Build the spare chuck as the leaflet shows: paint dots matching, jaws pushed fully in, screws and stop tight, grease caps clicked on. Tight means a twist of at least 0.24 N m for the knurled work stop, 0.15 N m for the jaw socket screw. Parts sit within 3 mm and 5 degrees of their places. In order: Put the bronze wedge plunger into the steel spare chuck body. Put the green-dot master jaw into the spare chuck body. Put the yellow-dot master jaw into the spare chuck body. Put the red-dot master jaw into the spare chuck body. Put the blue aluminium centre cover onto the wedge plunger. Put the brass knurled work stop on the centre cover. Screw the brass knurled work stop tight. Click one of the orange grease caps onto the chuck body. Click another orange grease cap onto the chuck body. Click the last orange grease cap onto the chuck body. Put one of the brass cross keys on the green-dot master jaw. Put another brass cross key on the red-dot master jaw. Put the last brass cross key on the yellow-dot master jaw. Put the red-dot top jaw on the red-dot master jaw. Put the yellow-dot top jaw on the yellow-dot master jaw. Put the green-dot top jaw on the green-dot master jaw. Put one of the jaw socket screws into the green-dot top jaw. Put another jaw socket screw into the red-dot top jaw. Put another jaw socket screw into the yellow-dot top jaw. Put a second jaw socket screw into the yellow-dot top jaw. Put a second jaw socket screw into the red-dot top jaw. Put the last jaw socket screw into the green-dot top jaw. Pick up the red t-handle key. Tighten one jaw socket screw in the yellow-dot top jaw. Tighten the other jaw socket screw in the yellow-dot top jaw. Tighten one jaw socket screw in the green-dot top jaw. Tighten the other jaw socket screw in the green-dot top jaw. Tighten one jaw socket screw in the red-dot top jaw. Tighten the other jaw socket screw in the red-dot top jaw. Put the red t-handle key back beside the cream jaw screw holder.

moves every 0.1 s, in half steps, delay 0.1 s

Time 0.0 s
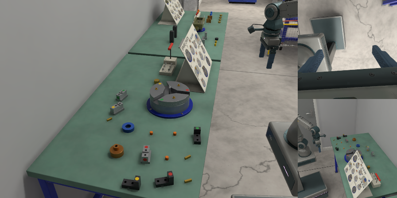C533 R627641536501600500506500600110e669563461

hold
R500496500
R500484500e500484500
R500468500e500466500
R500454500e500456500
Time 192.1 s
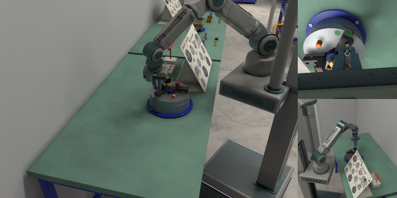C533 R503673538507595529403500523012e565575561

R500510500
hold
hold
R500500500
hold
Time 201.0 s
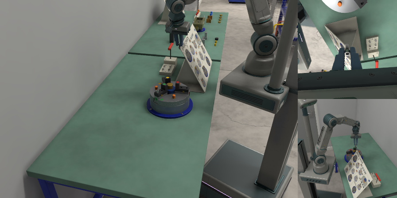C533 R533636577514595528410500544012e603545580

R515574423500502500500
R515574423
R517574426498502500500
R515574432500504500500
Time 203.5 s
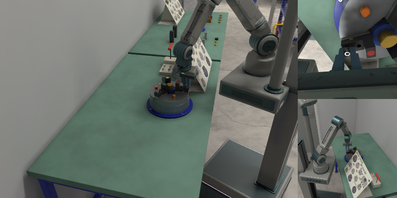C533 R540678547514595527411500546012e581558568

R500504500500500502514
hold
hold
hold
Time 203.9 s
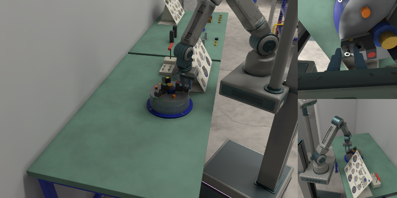C533 R540679547513596526411500546026e581558568

R500496500
R500486500
R500472502
R499450510500500500503
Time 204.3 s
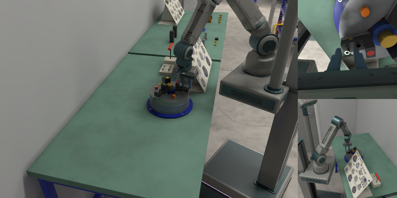C533 R540676547513596526411500547026e583557569

R498430522498500500500
R495424544496498501500
R492426564495496503500
R490426572495496503500
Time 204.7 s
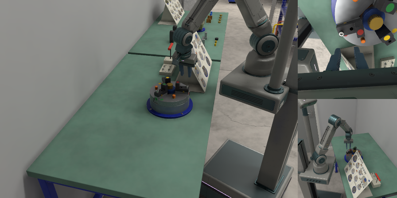C533 R539660556512596524411500545029e593550575

R490426574495496503500
R489428576495496503500
R489430576495496503500
R490434580493496502500
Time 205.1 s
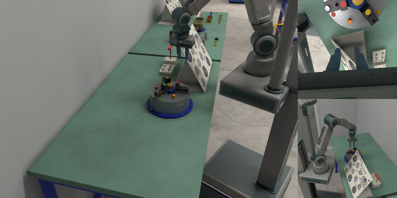C533 R536644572509598520409500542029e605544581

R489442584493496502500
R487456592493496502500
R486472597493496504500
R485486601493496504500
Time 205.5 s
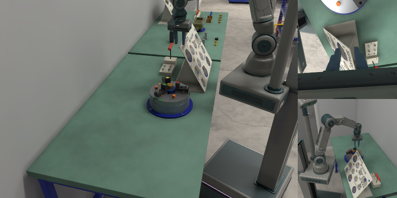C533 R533635589507599515408500540029e610542584

R485496601493496504500
R487512602493494502500
R486528596493494502500
R487550583493496502500
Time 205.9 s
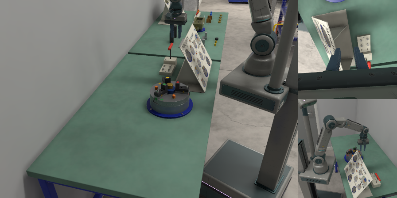C533 R529636613504600509407500536029e607544593

R491572570495496503500
R493584562495498503500
R493586558495498503500
R492588556497496503500
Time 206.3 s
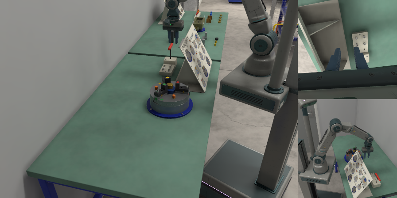C533 R527653628502600504406501534029e599550603

R493590554497496503500
R493590552495498503500
R493590552496498501500e457546547
R494590548498498501500
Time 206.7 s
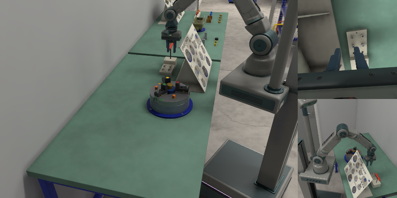C533 R526671638501600501405500532029e592557612

R493588544497498503500
R500578539
R505564530
R507546522
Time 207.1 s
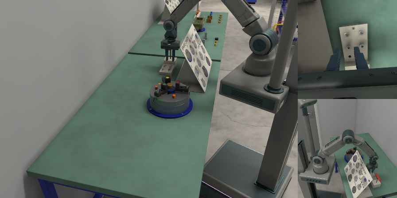C533 R525689647500600499405500531029e584568622

R506528516
R504512509
hold
R500500500
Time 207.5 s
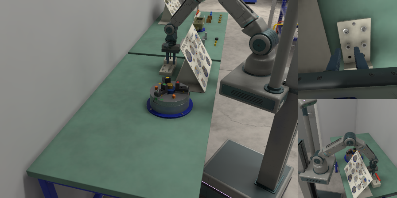C533 R526695650499600499405500531029e582572626

hold
hold
R500506500
R498514500
R496524499
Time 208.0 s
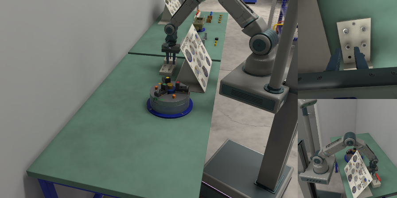C533 R526696650499600500405500531029e582573626

R498528500500498498500
R498526500
R500518500
R500510500
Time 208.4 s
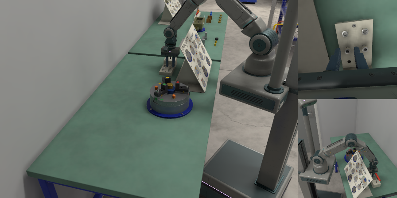C533 R525700650500600500405500530029e579576627

hold
hold
R502498500500500500471
hold
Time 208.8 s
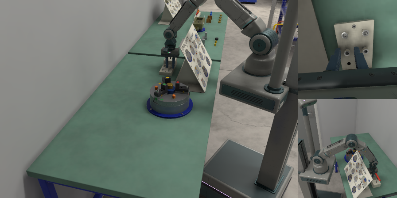C533 R525702650500600500405500530029e579577627

hold
hold
R500498500
R500488500
R500476498
